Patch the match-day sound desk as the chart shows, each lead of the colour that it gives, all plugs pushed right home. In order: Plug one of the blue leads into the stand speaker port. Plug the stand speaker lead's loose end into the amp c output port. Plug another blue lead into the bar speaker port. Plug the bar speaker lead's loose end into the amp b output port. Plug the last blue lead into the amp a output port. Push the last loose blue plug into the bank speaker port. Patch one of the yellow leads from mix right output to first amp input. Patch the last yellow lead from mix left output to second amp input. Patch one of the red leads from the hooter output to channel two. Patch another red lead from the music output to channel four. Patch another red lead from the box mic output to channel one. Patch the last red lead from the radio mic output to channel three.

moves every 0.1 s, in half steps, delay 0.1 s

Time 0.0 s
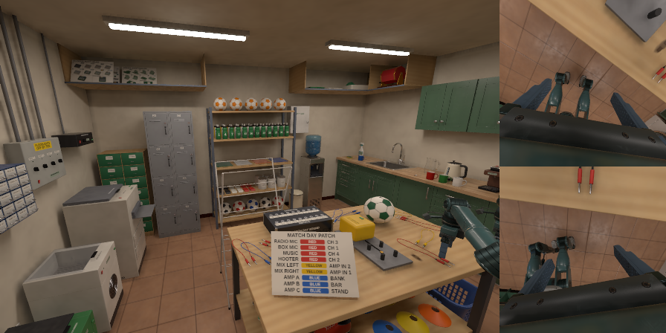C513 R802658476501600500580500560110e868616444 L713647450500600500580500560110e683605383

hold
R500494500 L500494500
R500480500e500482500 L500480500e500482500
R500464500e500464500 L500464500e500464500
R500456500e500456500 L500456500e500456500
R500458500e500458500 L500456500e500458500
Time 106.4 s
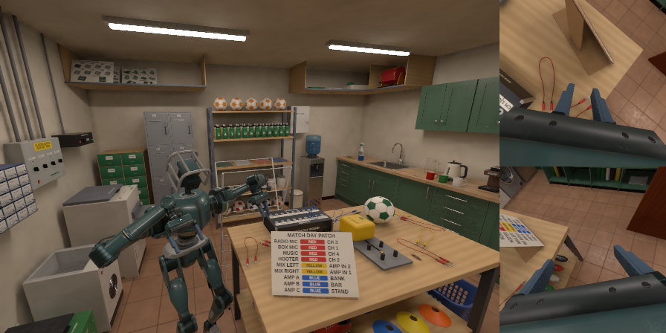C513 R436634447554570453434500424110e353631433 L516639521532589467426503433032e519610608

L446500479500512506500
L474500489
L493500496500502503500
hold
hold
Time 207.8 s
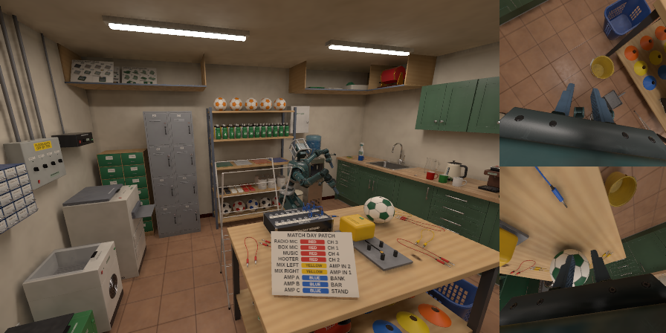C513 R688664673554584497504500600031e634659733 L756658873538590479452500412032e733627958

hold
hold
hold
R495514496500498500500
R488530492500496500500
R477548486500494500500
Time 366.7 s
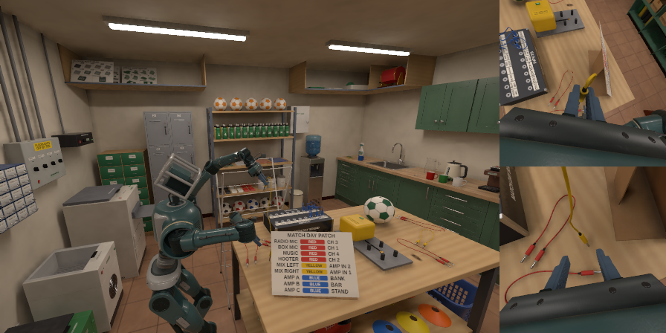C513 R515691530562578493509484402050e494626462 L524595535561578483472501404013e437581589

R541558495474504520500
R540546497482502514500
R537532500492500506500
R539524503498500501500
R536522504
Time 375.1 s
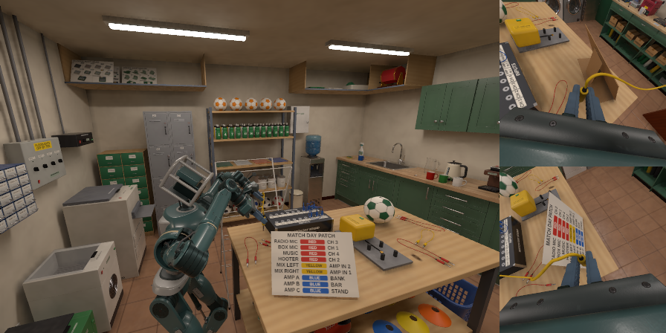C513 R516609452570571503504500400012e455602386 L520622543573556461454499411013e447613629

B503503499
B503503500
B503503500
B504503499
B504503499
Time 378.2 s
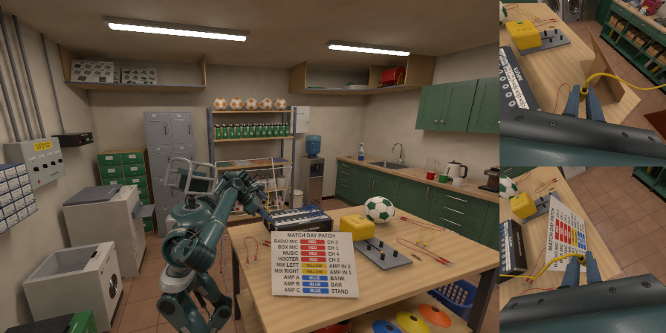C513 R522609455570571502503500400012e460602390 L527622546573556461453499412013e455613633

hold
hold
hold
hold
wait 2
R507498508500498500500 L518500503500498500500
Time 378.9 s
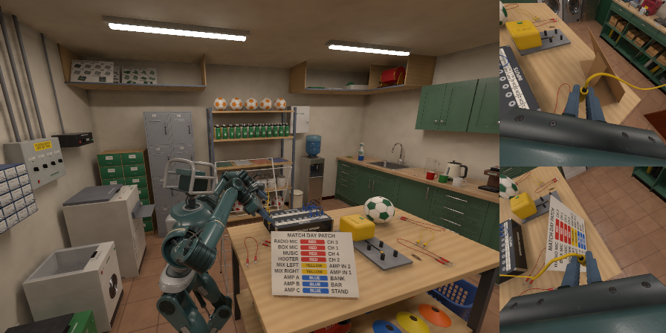C513 R522609455570571502503500400012e460602390 L527622546573556461453499412013e455613633

R514496515500494500500 L539502507501494502500
R524496525499492503500 L568504514501490502500
R531494533499488503500 L590504519501486502500
R534494543500486500500 L596506530501482502500e534480475
R534494550500484500500 L597508539501482502500e531484477
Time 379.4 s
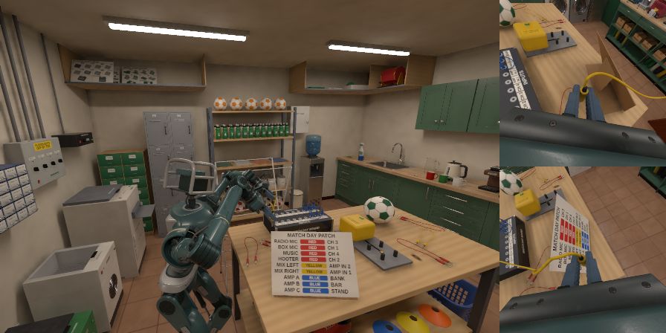C513 R528607462569572507511500401012e466600395 L544623550575558467461499408013e463609628

R531494554499484503500 L594506550501482502500e530492480
R531496558501484502500 L589512557501480502500e529498483
R533500564500484500500 L582514566501478502500e524500486
R530502568500484500500 L576514571500480500500e521502488
R528504572500482500500 L570518577500480500500
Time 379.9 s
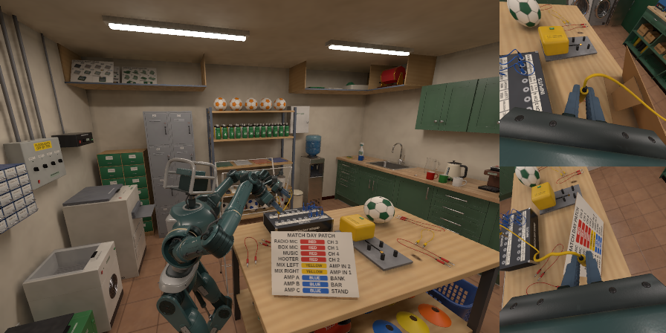C513 R537607478566574517526499403012e475598407 L568625565578560482478499402013e470608623

R527506574500482500500 L564520583501480502500
R526510577502484499500 L559522586500478500500
R526512580502484499500 L553524587502478499500
R522516582502482499500 L546526591502478499500
R522518585502482499500 L544528595502478499500
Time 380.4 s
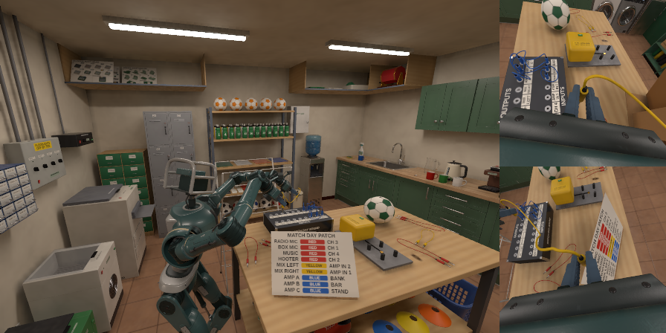C513 R544610500561574528541500409012e485598421 L585631588580561498497500400013e475612622

R521522587502482499500 L537532596502478499500e510510497
R520526590501482497500 L532534595501478497500e510510497
R518532591501482497500 L529536594501478497500
R517536592501480497500 L526540592501478497500
R517542592502480499500e520518562 L520544590501478497500
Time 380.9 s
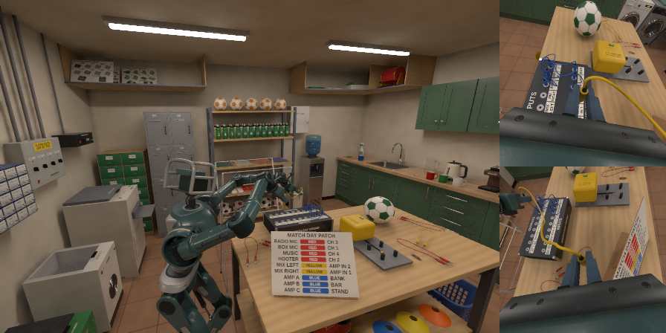C513 R549617525556573539557500418012e492602439 L595641614579559515518500402013e478616621

R516544590503482498500 L515548586501476497500
R512550588502482496500 L512550576502476496500
R511556586502482496500 L510554568502478496500
R511560582502484496500 L507558560502482496500
R510564577501490497500 L505560548501488497500
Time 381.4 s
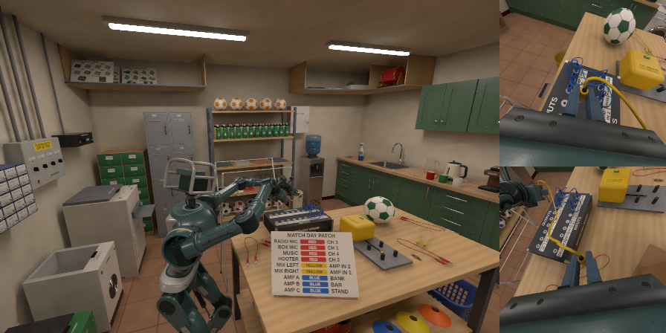C513 R553631549550571550571500429012e497611456 L599655636576557532539500408013e482623620

R508570574502496499500 L502562536501494497500
R508570565 L501562525
R505556548 L501552513
R503536529 L501534506
R502518511 L500516500
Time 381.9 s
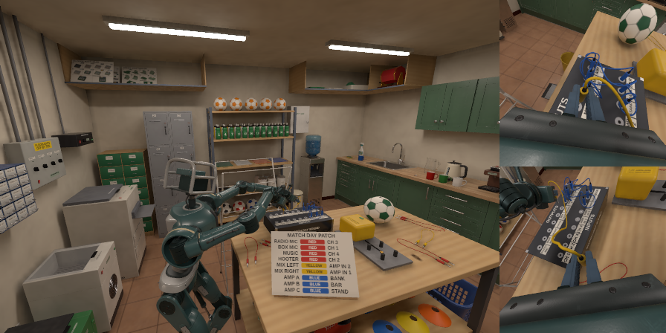C513 R555648567549571552573500432012e497619470 L600671644575556535542500409013e484629619

hold
R500500500
R500500500
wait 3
E493503
E472509
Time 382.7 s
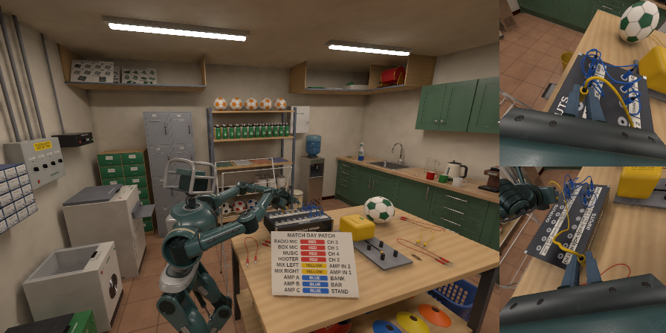C513 R555650568549570552573500432012e497619471 L600672644575556535542500409013e484629619

E441518
E407527
E380535
E363540
E358541
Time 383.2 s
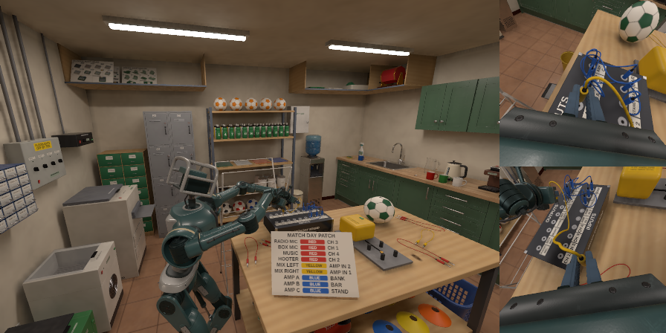C513 R555650567549570552573500431012e497619471 L600672644575556535542500409013e484629619

E367538
E388532
E419523
hold
hold
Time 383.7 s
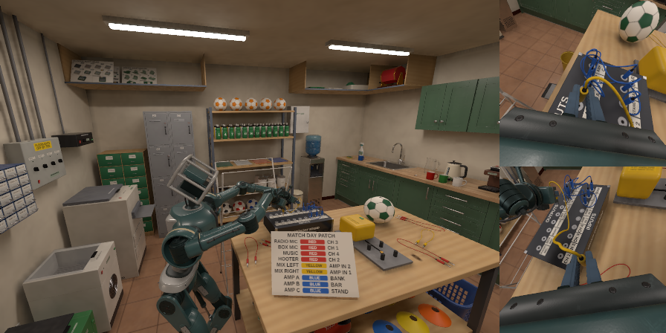C513 R555650567549570552573500431012e497619471 L600672644575556535542500409013e484629619

hold
hold
hold
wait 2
L502508498
L502516498500500498500
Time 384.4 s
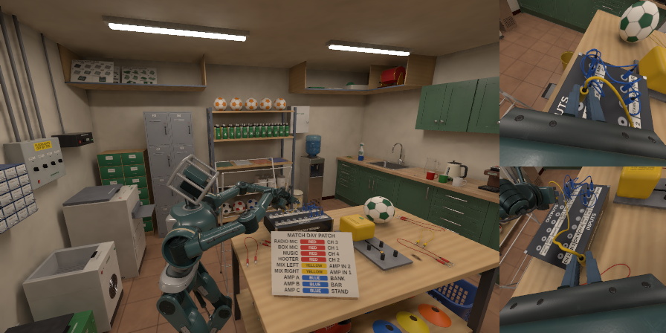C513 R555650567549570552573500431012e497619471 L600673643575556535542500409013e484630619

L502518498500500496500
L502516498
L502514498502500498500
L502514498
L500514500
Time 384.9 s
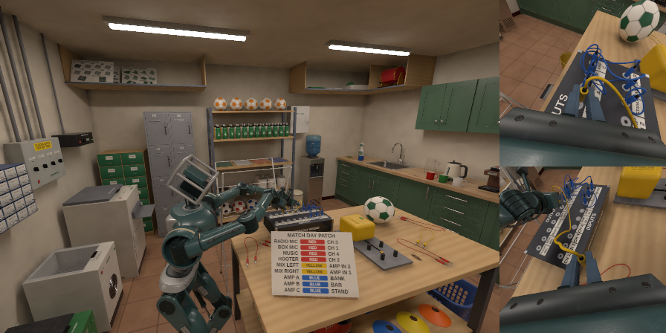C513 R555650567549570552573500431012e497619471 L600677643577554535542500409013e485632619

L500512500
L500508500
hold
hold
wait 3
L500508500
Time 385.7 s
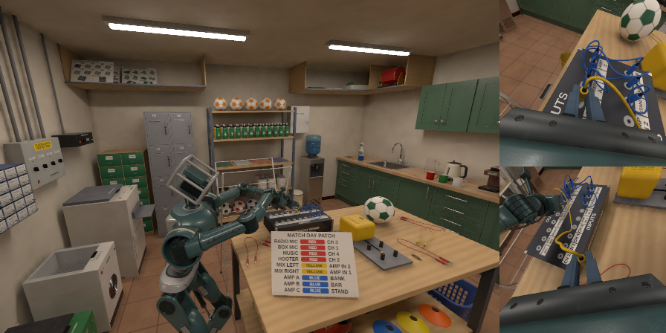C513 R555650567549570552573500431012e497619471 L600679643577554535542500409013e485632619

L500516500
L500518500
L502522502
L504528502
L504524502
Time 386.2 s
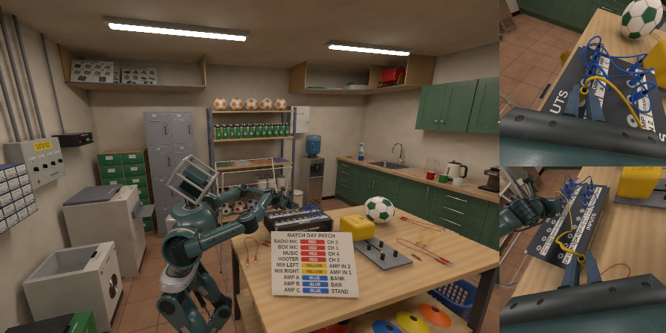C513 R554649567549570552573500432012e497619471 L600682643577553535542499409013e486634618

L504530502
L506534502
L506536504
L506526502
L504524502
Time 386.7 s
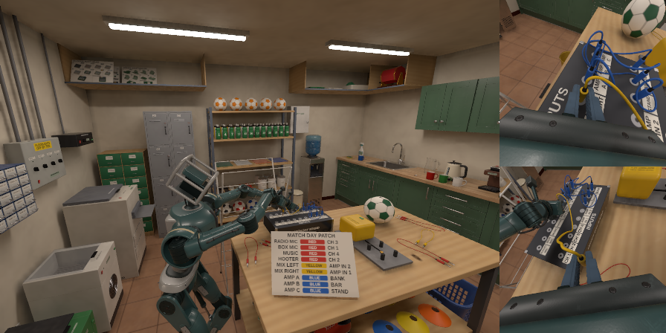C513 R554649567549570552573500432012e497619471 L601685643577553536542499409013e487636617

hold
L504524502498500502500
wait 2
L502514500
L498506500500500502514e498492502
L498504498e500490500
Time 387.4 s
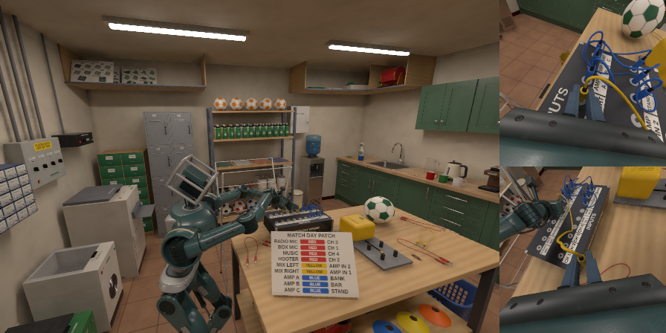C513 R555650567549570552573500431012e497620471 L601685643577553536542499409013e486635618

hold
hold
L498498500
L498488500
L494470498
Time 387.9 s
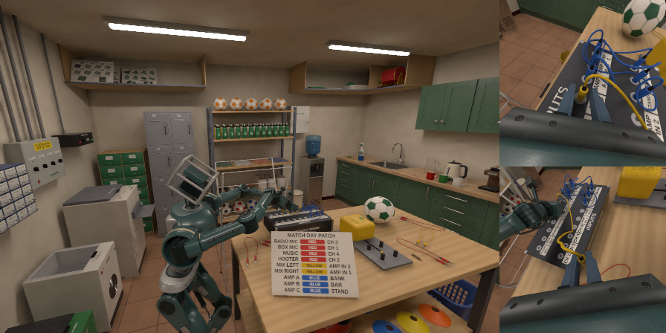C513 R555650568549570552573500432012e497619471 L600685643577554536542500409027e486634618

L490446495
L486430493
L486422493
L486420493498500502503
L485410483498504502500
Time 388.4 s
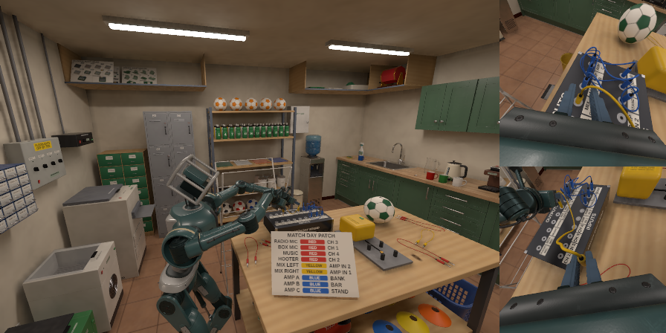C513 R555650568549570552573500432012e497619471 L597668641576554536542500409027e480626622

L483400477500508502500
L483392473500512502500
L482386467498514504500
L480382465498516506500e486456495
L480380463500516504500
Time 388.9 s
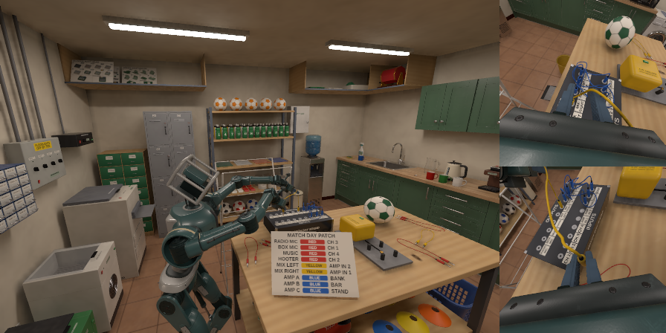C513 R555650568549570552573500432012e497620471 L592640635577557528534501406029e474616624

L480368459500516500500
L477362451498518498500
L479396447498516502500
L495438444500514504500
L504464422500512504500
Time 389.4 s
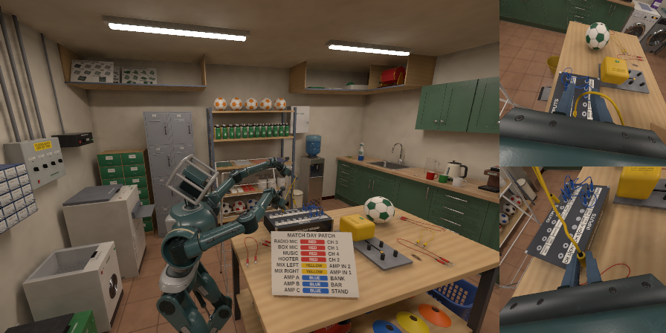C513 R554649567549570552573500431013e497619471 L587610622579559516518501402030e475606619

L504472392498514502500
L503478376500516502500e514474469
L505484376500516502500e516472463
L506486380498516502500
L498486384500516502500
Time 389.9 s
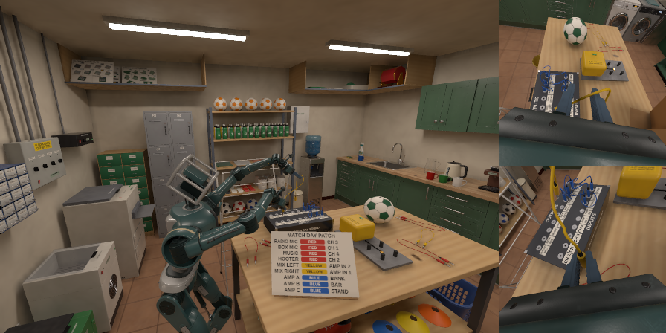C513 R555650567549570552573500431013e497620471 L588603592579561504504501400030e479599609

L479486397500514502500
L455488412498514502500
L432488419498516502500
L414490420500516502500
L406490419500516500500e463482520
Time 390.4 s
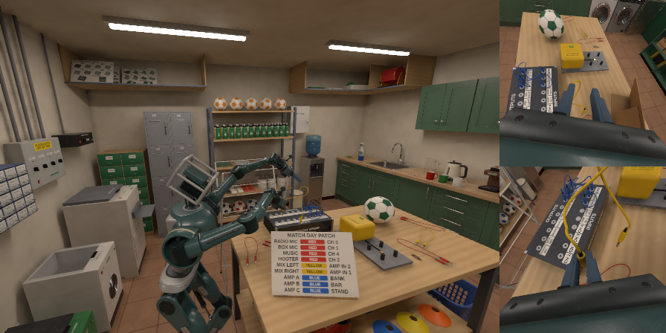C513 R555650568549570552573500432013e497620471 L576599565578563493490501401030e476595609

L404492419498518500500e465482516
L404492421498518502500
L406492421500516502500
L406492419500516502500
L404490417498518500500
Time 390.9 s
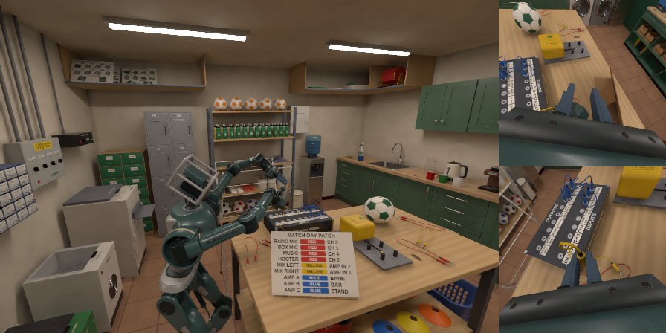C513 R555650568549570552573500432013e497620471 L549597543576563481475501403030e468590611

L408490423498516500500e481476489
L412492425498516502500e483472483
L412492425500516500500e485472481
L414490428500514500500e487472477
R506500498500498500500 L433492445498512500500e491478480
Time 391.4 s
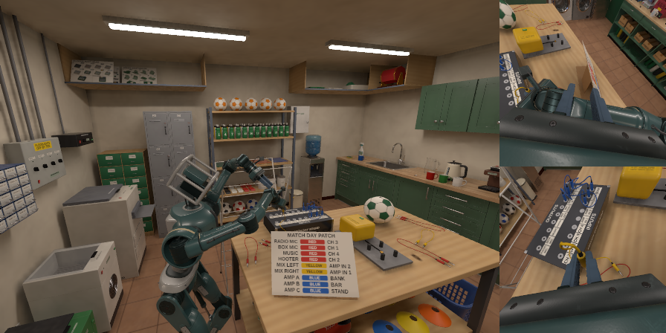C513 R555650567549570552573500432013e497620471 L524595522572562470461501408030e464583607

R514500493500496500500 L456496462498508500500
R521502489500496500500 L481500483
R525500487500494500500 L496500494
R523498489500494500500
R516500493
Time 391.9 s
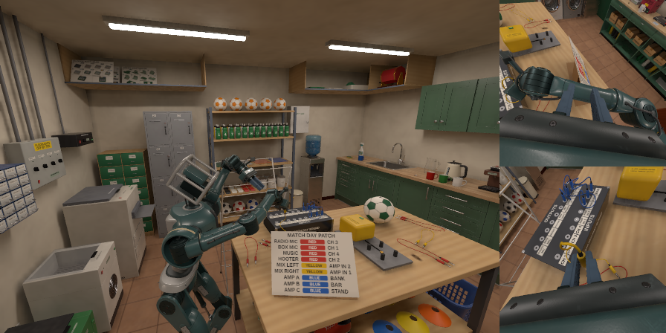C513 R560650565546571554576500435013e497622470 L516594515571562466457500410030e463581605

hold
hold
R500500500
hold
hold
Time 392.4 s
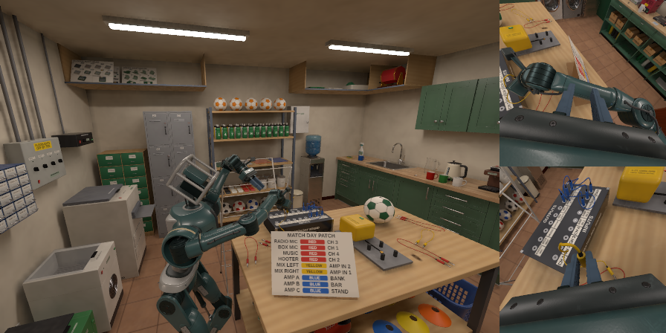C513 R561650564546571554576500435013e497622471 L516594515571562466457500410030e463581605

hold
L499514514502492502520e504508506
L496528532502482502500e505512512
L493546552502468502500e497512516
R500498500 L490560569502456502500e499514518
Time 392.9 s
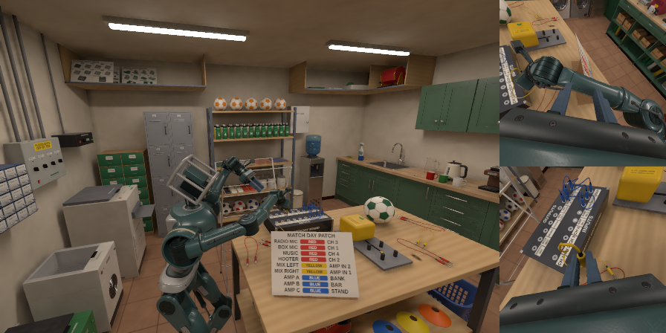C513 R561650564546571554576500435013e497622471 L515600522574563476469500405049e463583607

R498492496 L488568577502450502500e497512516
R496482494 L488570579502450500500
R491468490498502502500 L488574575504448496500
R489454487496506502500 L491580565504446494500
R485438483496508504500 L498590542504446492500e522474453
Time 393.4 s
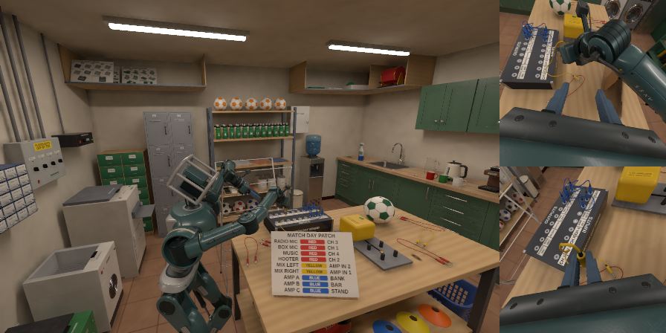C513 R559643562547572552575500434013e496618470 L512620542578561515518502402050e463584609

R483428479496508504500 L505598522503448490500e542468422
R483422477496508504500 L509598510501454490500e547470403
R483420479496508504500 L510598503501462490500e553482401
R481416481496508500500 L512598501502474492500e560506415
R483414481496506494500 L514600499500488496500e563526433
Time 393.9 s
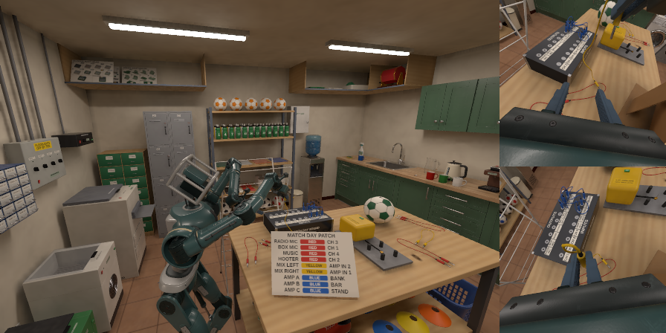C513 R555621556548575545569499428013e491605471 L515648546571553546554501416050e476579585

R485416483497504486500 L518602497e563538445
R487418485497502476500 L524606497500498500500
R489420485498498470500 L530604494e568566458
R491426486498496466500 L534592492e561570471
R491440488498498468500 L526566495e539550480
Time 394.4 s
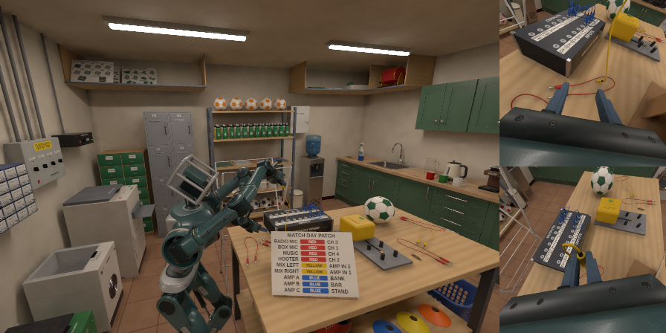C513 R552599552564563543567482428013e486594466 L522675544570553548556500417050e494594572

R494454492499498472500 L514540497
R496472494499498480500 L506518500
R498488498499498490500
R500496500500500496500
R500500500500500498500
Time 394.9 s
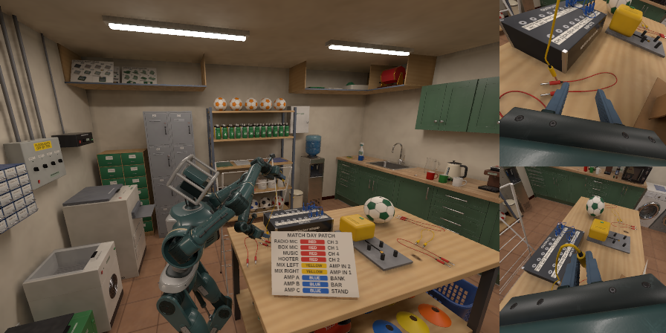C513 R551592551573552544564471429013e485591461 L524681544570553547556500417050e497598570

hold
hold
hold
hold
hold
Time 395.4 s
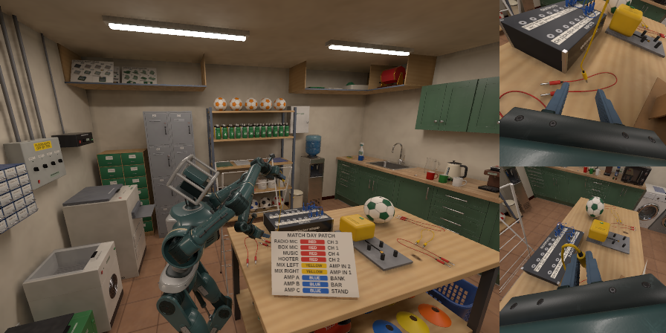C513 R551592551573552544564470429013e485591461 L524681544570553547556500417050e497598570

hold
hold
hold
hold
hold
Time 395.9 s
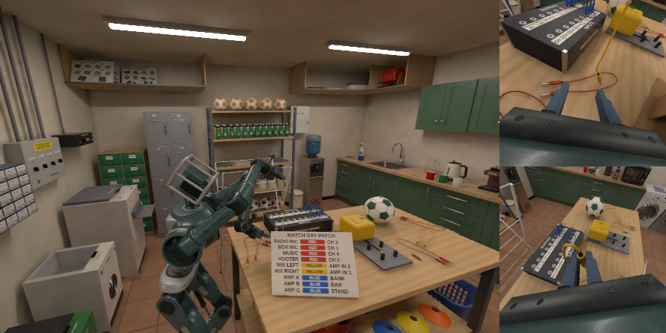C513 R551592551573552544564470429013e485591461 L524681544570553547556500417050e497598570

hold
hold
hold
hold
hold
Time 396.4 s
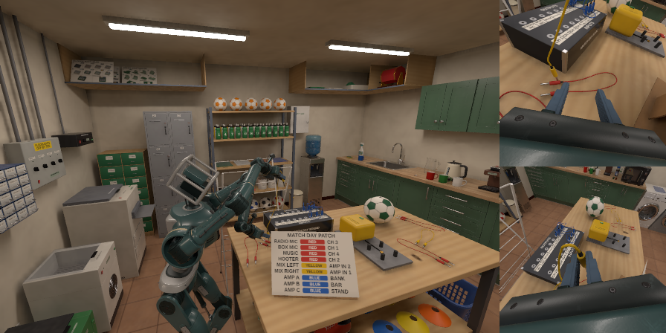C513 R550592551573552544564470429013e485591461 L524681544570553547556500417050e497598570

hold
hold
hold
hold
hold
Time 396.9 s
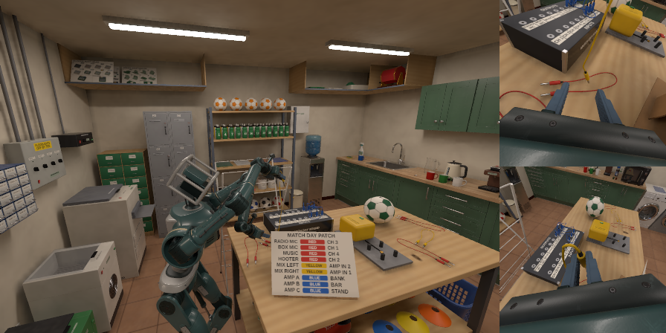C513 R550592551573552544564470429013e485591461 L524681544570553547556500417050e497598570

hold
hold
hold
hold
hold
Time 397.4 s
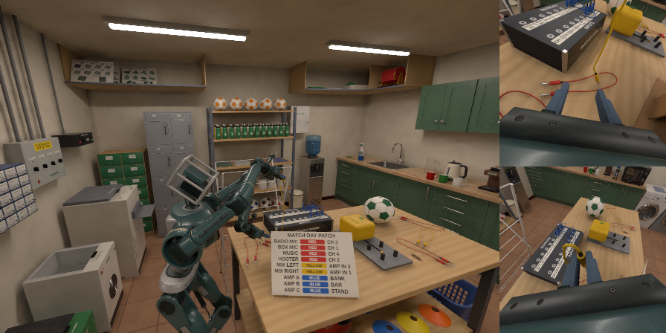C513 R550592551573552544564470429013e485591461 L524681544570553547556500417050e497598570

hold
hold
hold
hold
hold
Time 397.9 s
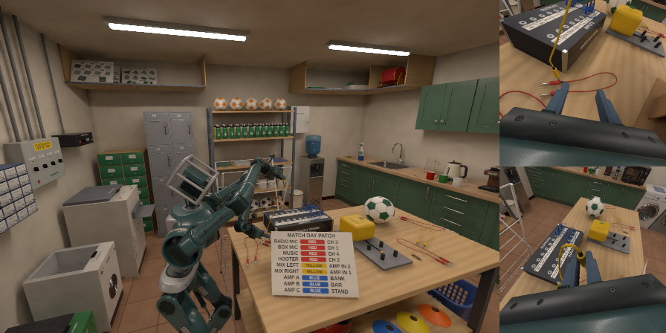C513 R550592551573552544564470429013e485591461 L524681544570553547556500417050e497598570

hold
hold
hold
hold
hold
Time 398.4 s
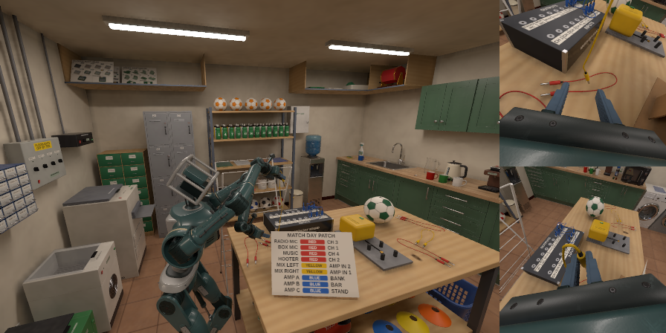C513 R550592551573552544564470429013e485591461 L524681544570553547556500417050e497598570

hold
hold
hold
hold
hold
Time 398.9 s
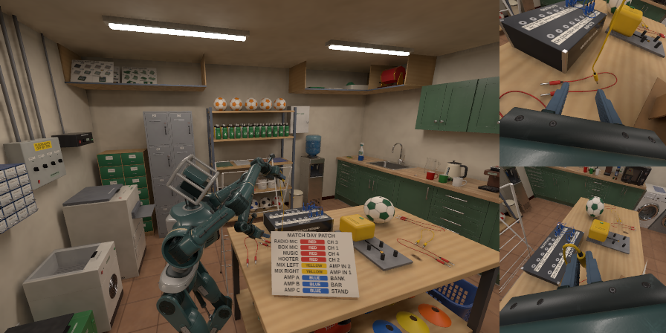C513 R550592551573552544564470429013e485591461 L524681544570553547556500417050e497598570

hold
hold
hold
hold
hold
